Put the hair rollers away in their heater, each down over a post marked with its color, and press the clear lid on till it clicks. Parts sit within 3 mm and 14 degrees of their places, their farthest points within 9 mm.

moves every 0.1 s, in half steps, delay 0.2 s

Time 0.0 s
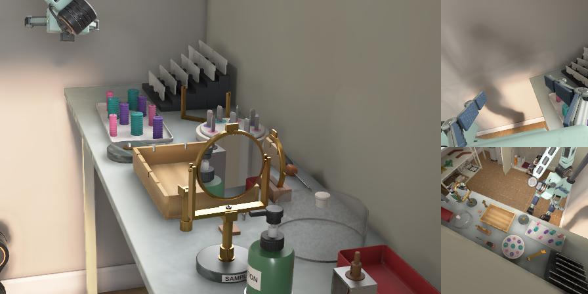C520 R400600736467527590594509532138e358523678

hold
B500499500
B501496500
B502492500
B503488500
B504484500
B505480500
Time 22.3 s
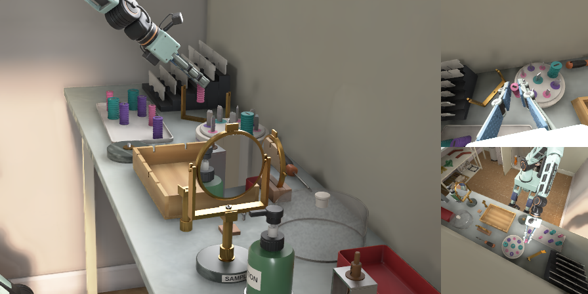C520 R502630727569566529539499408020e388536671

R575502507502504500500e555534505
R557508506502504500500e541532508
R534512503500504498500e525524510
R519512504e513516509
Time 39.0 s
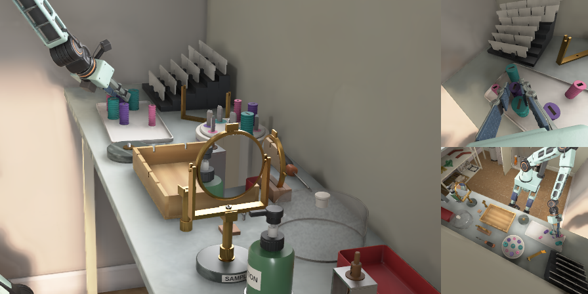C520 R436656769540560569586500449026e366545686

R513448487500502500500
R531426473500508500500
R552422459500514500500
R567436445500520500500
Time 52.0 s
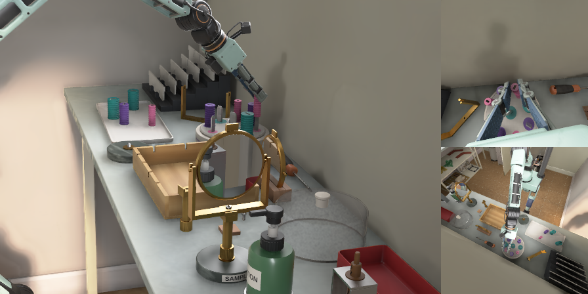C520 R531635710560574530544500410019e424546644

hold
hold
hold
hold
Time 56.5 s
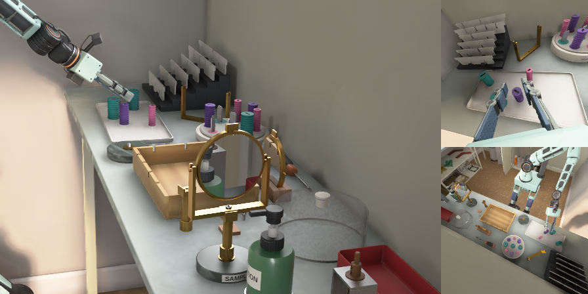C520 R440651748565562544557500418039e335551686

R500526500
R500516500
hold
hold
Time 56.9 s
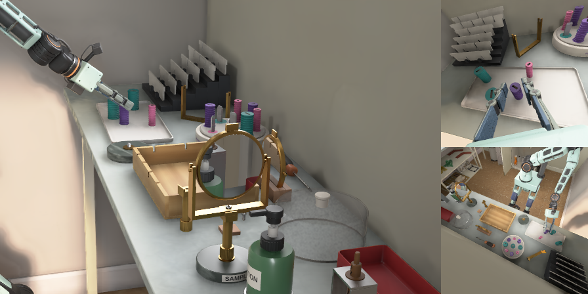C520 R440656748565562544557500418039e334555689

R500500500500500500480
hold
hold
hold
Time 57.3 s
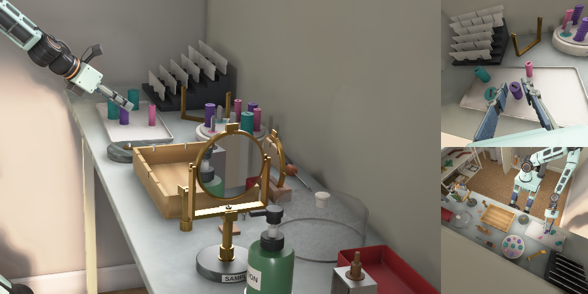C520 R440656748565562544557500418027e334556689

hold
hold
R500496500
R502482500500500500490
R508464495
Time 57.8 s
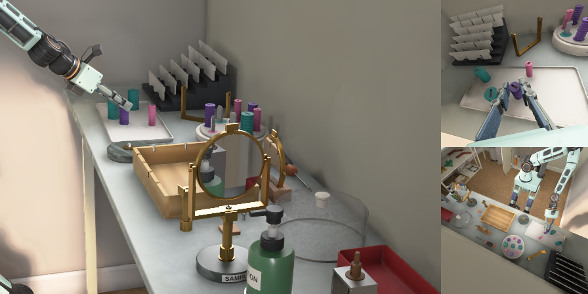C520 R440656748565562544557500418026e334555689

R530452477
R554448460
R571454449
R579464444
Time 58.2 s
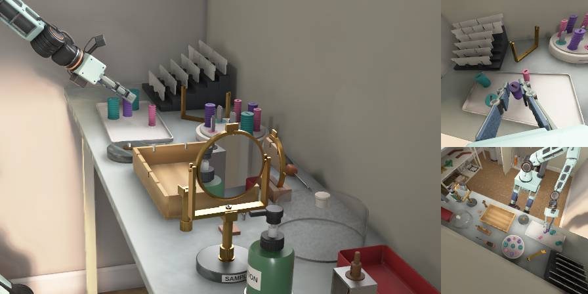C520 R448645743565562544557500418026e340547684

R581472444
R581472442e583462468
R581472442e583464462
R581474442
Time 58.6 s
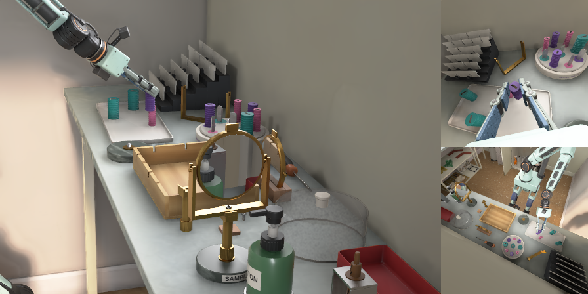C520 R466639730565562544557500418026e357537678

R583474442
R581474442
R579474442
R579474444
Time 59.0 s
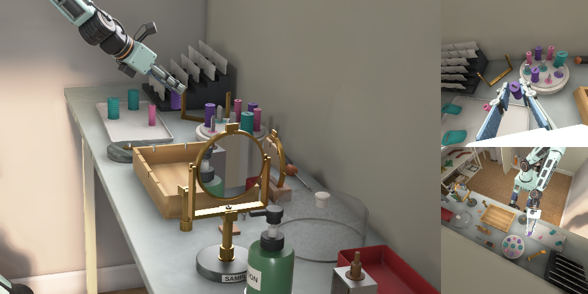C520 R481634719565562544557500418026e374532670

R583474442
R581478442
R575486444
R569496449
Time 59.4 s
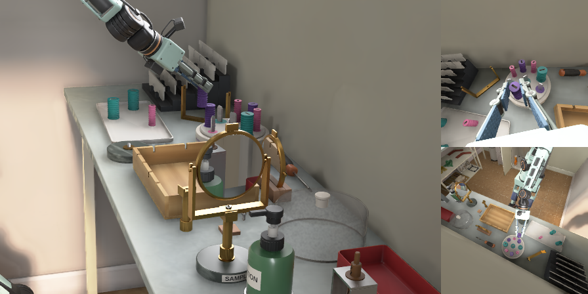C520 R499628707565562544557500418026e388530660

R554510460500500500500
R539522472
R521522486
R509518493
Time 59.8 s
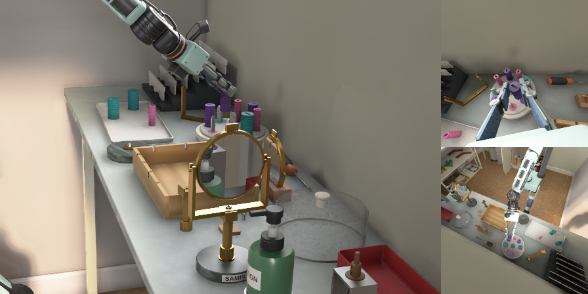C520 R512631698565562545557500418026e398533658

hold
hold
hold
hold
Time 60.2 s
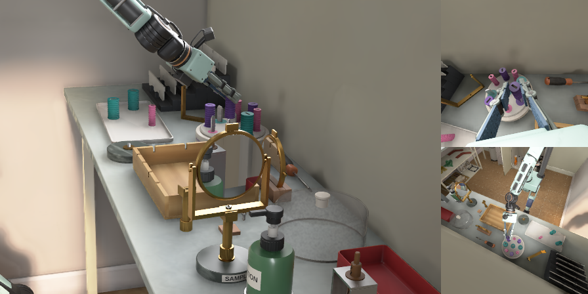C520 R512632697565562545557500418026e399534660

R498504500
R498508500
R498510498
R498510498
R500510500
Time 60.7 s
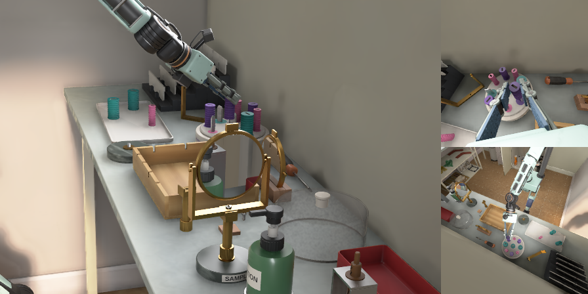C520 R512634697565562545557500418026e400535660

R500510500
R500510500
R500508500
R500506500
